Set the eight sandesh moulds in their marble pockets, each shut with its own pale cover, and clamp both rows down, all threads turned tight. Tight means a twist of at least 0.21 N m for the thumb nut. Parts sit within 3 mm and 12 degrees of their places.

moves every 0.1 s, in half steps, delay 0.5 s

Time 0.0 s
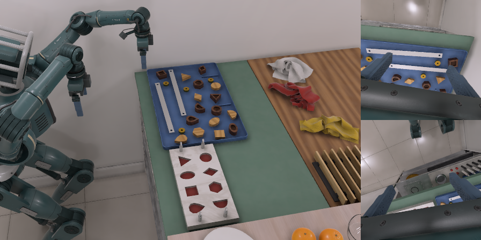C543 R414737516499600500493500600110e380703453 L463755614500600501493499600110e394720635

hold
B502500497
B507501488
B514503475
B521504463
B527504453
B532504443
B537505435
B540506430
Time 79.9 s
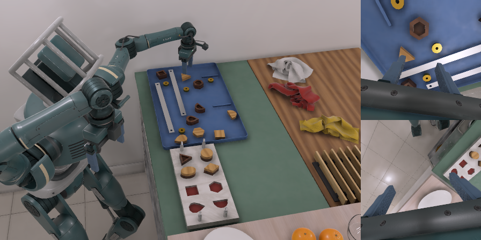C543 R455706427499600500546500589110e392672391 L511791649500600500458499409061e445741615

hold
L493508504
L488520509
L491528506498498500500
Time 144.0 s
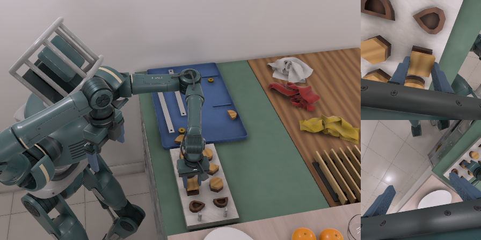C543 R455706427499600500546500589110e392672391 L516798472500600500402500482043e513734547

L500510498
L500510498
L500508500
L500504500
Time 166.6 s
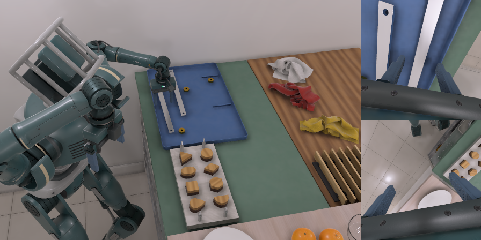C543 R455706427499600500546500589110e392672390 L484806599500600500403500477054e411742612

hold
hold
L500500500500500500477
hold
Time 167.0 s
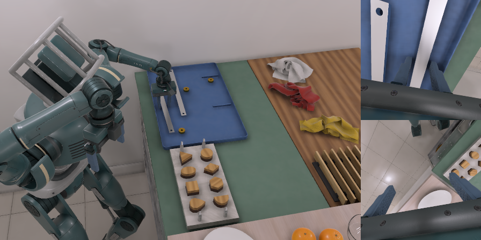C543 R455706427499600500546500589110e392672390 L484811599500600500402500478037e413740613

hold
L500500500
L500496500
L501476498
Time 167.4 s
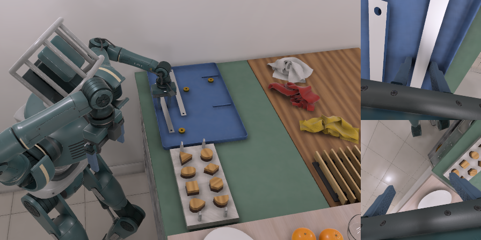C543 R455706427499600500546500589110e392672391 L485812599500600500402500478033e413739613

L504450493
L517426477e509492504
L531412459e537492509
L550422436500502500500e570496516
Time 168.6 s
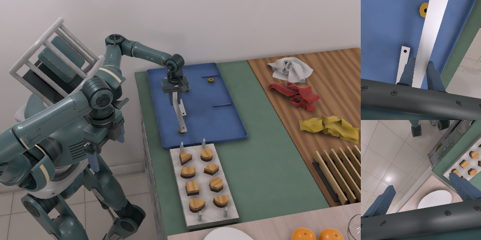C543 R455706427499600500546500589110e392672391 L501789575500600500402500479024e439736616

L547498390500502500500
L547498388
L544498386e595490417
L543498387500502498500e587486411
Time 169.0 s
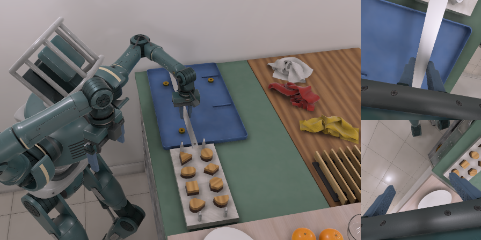C543 R455706427499600500546500589110e392672390 L512789551500600501402500479024e467734610

L543496389
L543498389
L543498389498502499500
L539502398
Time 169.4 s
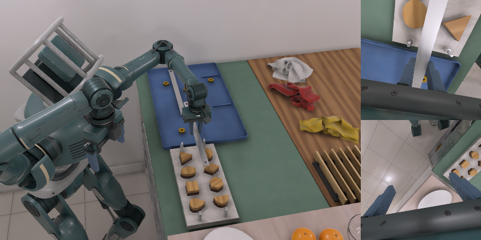C543 R455706427499600500546500589110e392672390 L522789527500600501402500480024e490732594

L534504411
L525506434500502500500
L516506457
L510504481
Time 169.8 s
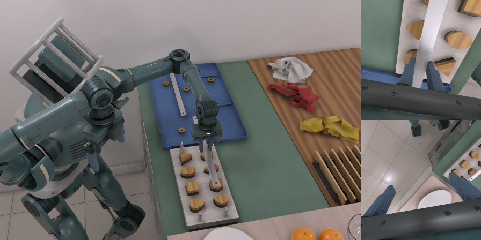C543 R455706427499600500546500589110e392672391 L532789503500600501402500481024e506731572

L505500495
hold
hold
hold
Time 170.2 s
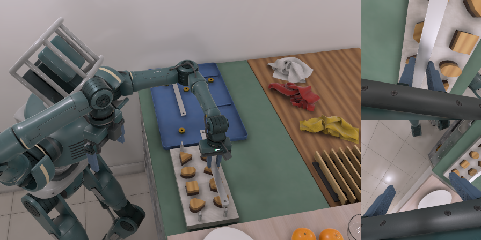C543 R455706426499600500546500589110e392672391 L537791488500600501402500482024e511732557

L500500500498498500500
L500502498496498501500
L499502496
L500504498498500500500
L500506500
L500508500
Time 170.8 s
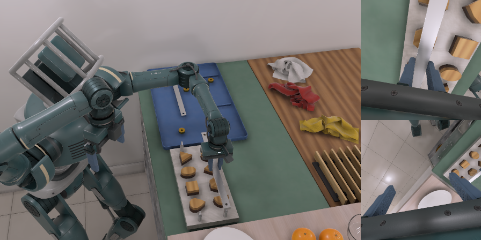C543 R455706427499600500546500589110e392672391 L538791487500600501402500482024e511732556

L500508500
L500508500
hold
hold
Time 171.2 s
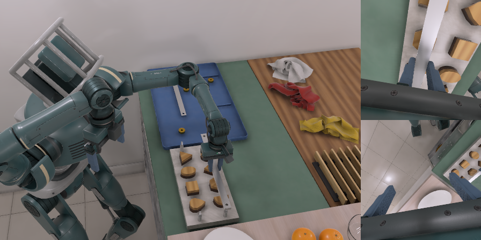C543 R455706427499600500546500589110e392672391 L538793486500600499402499481024e511733557

L500498500
hold
L500500500
L500508500
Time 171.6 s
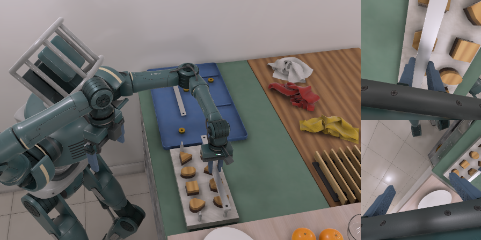C543 R455706427499600500546500589110e392672391 L538795486500600499402499481024e511734557

L500514498
L500518498
L500514500
L498510500
L498506500
L500504500
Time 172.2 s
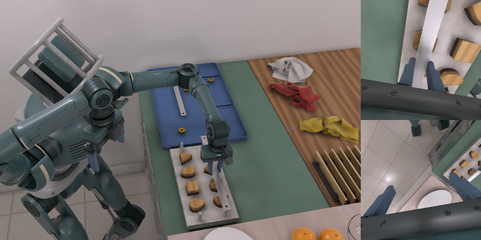C543 R455706427499600500546500589110e392672391 L538796486500600499402499481024e511734557

hold
hold
L500502500500500500513
hold
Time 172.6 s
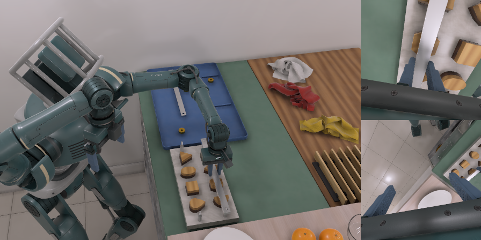C543 R455706427499600500546500589110e392672391 L537799486500600499402499481024e512736556

hold
hold
L499498502
L497480513
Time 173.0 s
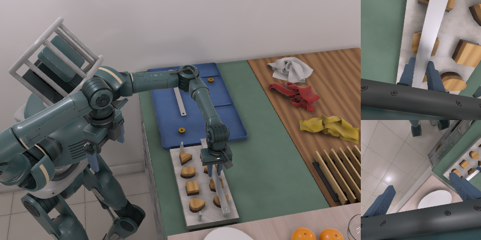C543 R455706427499600500546500589110e392672391 L538799486500600499402500481024e512736556

L493462531
L483458564
L474466597
L469480617
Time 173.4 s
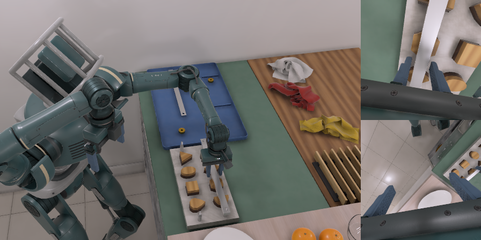C543 R455706427499600500546500589110e392672391 L537799486500600499402499481037e512736556

L468490621
L468496621
L466498622
L466500623
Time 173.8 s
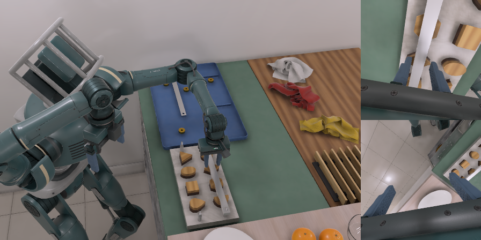C543 R455706426499600500546500589110e392672391 L534792499500600499402500481037e507733570

L468502623
L468502621502498500500
L466500622
L466500622
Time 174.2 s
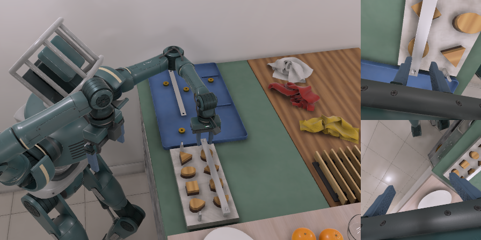C543 R455706427499600500546500589110e392672391 L527790525500600499402500481037e492733592

Re500498500 L468500621e393508540
L468500621e398512529
L468502621e404510519
L468502621
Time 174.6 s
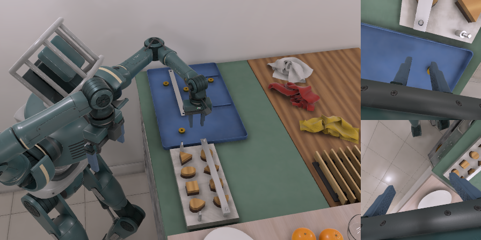C543 R455706427499600500546500589110e392672391 L519790552501600499402500480037e470734609

L468500621
L468500621500498500500
L468504621e440506498
L468514621e448510496
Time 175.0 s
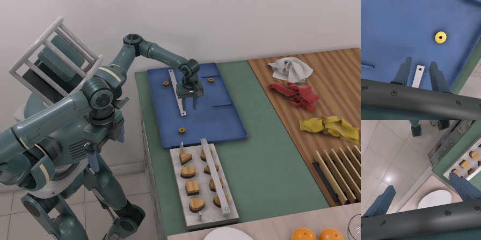C543 R455706427499600500546500589110e392672390 L512790578500600499402500480037e447735616

L470526614502500500500e464506496
L474542597e477502497
L481554575e489506498
L490554544e496508499
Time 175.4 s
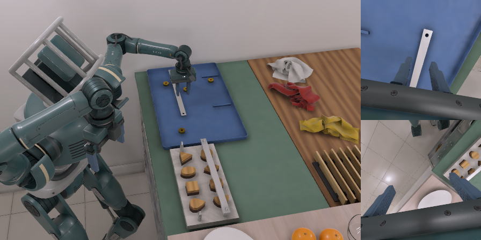C543 R455706427499600500546500589110e392672390 L505791605500600499402500479037e431736616

L496544517e502510500
L499526504
hold
hold
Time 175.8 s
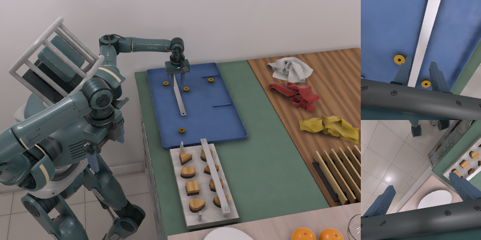C543 R455706427499600500546500589110e392672391 L499799626500600499402500480037e425737616

hold
L504510499
L508520498500502500500
L506524499
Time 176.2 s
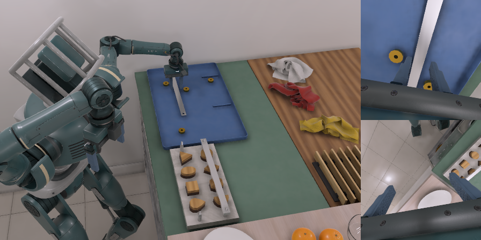C543 R455706427499600500546500589110e392672390 L498805628500600500402500480037e426739616

L501524498500502500500
L500520500
L500516500
hold
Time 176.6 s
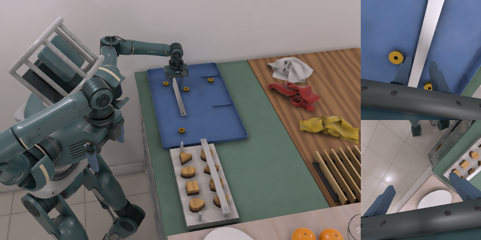C543 R455706427499600500546500589110e392672390 L499807628500600500402500480037e427739616

L500502500
hold
hold
L500500500500500500476
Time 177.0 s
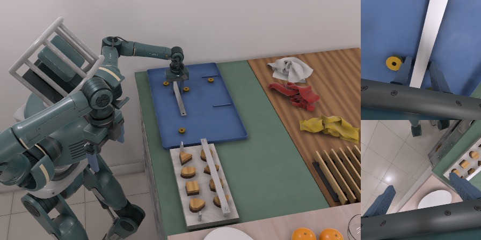C543 R455706427499600500546500589110e392672390 L499812628500600500402500481037e428739616

hold
hold
hold
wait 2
L500486498
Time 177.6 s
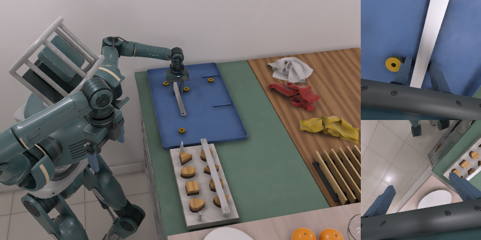C543 R455706427499600500546500589110e392672390 L499812628500600500402500481031e428739616

L501462496e494496499
L504434481e492490500
L506412457e492486500
L509412428e498488500
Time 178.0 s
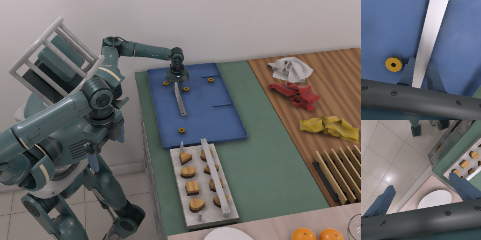C543 R455706427499600500546500589110e392672390 L499812628500600500402500481024e428739616

L515432402e511492502
L517458385500502502500e530496503
L519478376
L519492374
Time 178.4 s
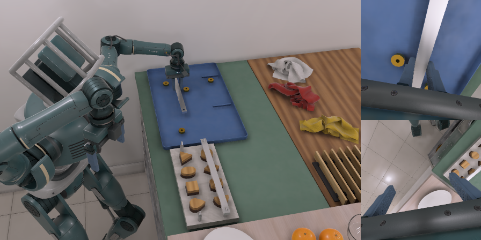C543 R455706427499600500546500589110e392672391 L500800623500600500402500481024e426737616

L517496374
L516498373e575500496
L516500373500500500500e588504491
L516500373
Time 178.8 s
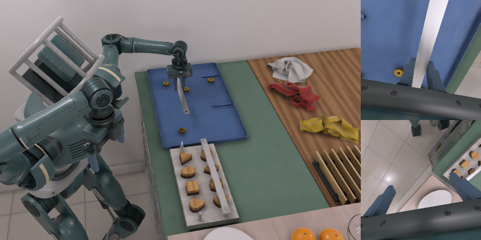C543 R455706427499600500546500589110e392672390 L504789600500600501402500481024e431736616

L516498371
L514498371
L514498373
L513498373
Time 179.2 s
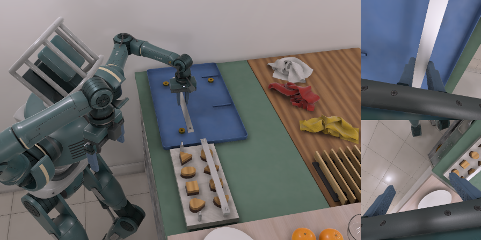C543 R455706427499600500546500589110e392672390 L508789569500600501402500481024e447735616

L512498372500502500500
L510498372
Re500500500 L508498372e598490404
L506498373e588488394
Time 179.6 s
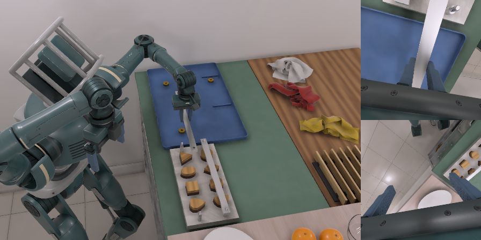C543 R455706427499600500546500589110e392672390 L511789542500600501402500481024e471733608

L506498371e577488387
L506500379
L506502389
L503504411
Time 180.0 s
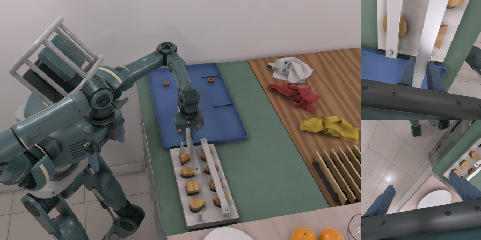C543 R455706427499600500546500589110e392672390 L513789518499600501402500482024e495733590

L503508437
L504506464
L501502485
hold
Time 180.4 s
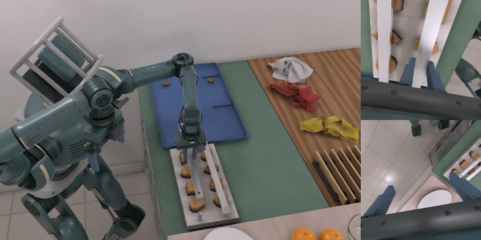C543 R455706427499600500546500589110e392672391 L514790491499600501402500482024e509731565

L500498502
hold
L502500500
L501502496498500500500
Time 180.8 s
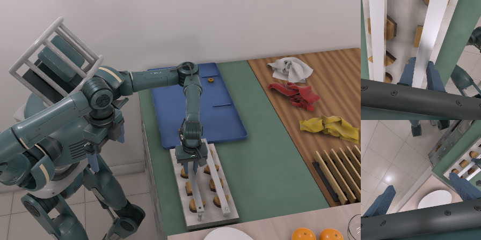C543 R455706427499600500546500589110e392672390 L514791482500600501402500482024e511732556

L501504494496500501500
L499504496
L500506500
L500508502
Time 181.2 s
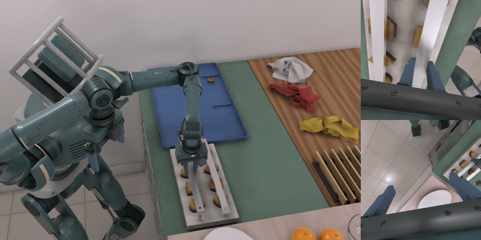C543 R455706427499600500546500589110e392672390 L515791482500600500402500482024e511732557

L500508500
L500508500
L500508500
hold
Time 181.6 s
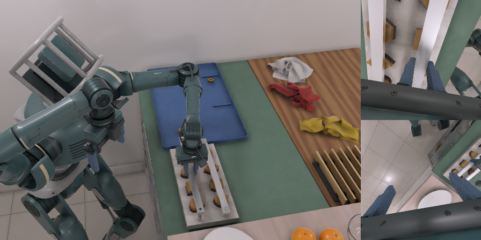C543 R455706427499600500546500589110e392672390 L515793482499600499402499482024e511733557

hold
hold
hold
hold
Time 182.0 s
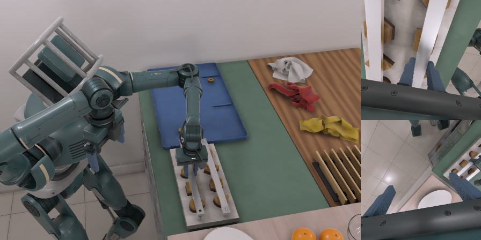C543 R455706427499600500546500589110e392672390 L515795482499600499402499482024e511734556

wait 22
L500506500498500499500
L498516499
L498518499498500500500
L500514498
L500510500
L500508500
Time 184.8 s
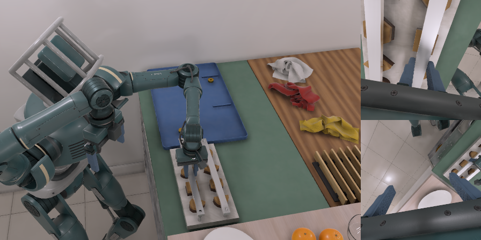C543 R455706427499600500546500589110e392672390 L515795481500600498402499482024e511734557

hold
hold
hold
hold
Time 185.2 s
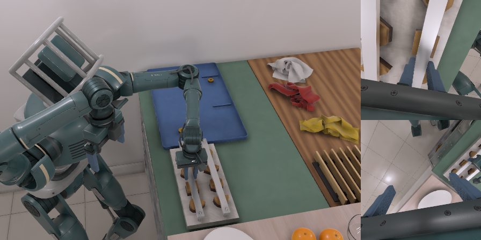C543 R455706427499600500546500589110e392672390 L515799481500600497402499482024e511736557

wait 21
L500498500
hold
hold
hold
hold
L500500500500500500518
hold
hold
hold
hold
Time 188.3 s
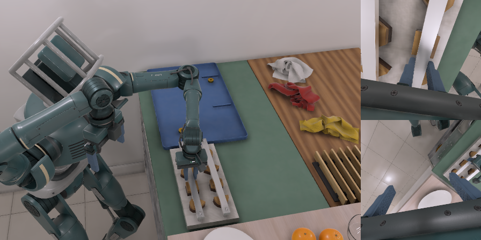C543 R455706427499600500546500589110e392672390 L515799481499600497402499482024e511736557

hold
L499492506
L498474519
L499460546500498500500
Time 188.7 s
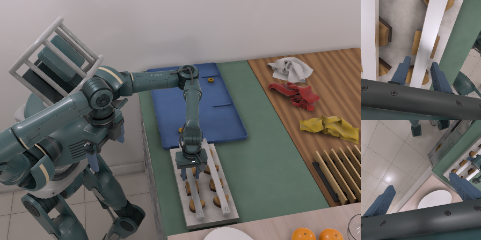C543 R455706427499600500546500589110e392672390 L515799481499600497402499482042e511736557

L500462584500492500500
L498474612500484500500
L498484626500478500500
L497494630502474500500
L497498630502472501500
L497500630502470501500
